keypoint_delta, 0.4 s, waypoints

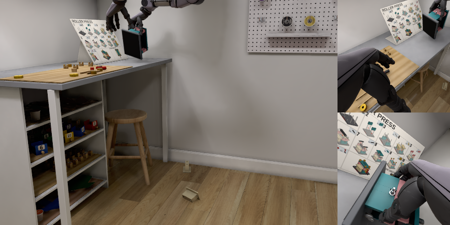R -212 10 2159, -13 99 6, -79 -15 59, 66, tips 16 -1 125, 24 86 125, 5 74 125, -13 76 121, -38 96 106. L -210 -16 1608, 30 91 30, 75 -3 -66, 96, tips 15 12 123, 26 -105 124, 5 -106 125, -16 -106 122, -40 -102 103. Base. Camera 998, 0 24 97, 100 1 0

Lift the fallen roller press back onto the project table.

R479488499491499522497501466t502543497i498477497m500489496r500495499l500498501 L500501502500499501498499499 B500500500
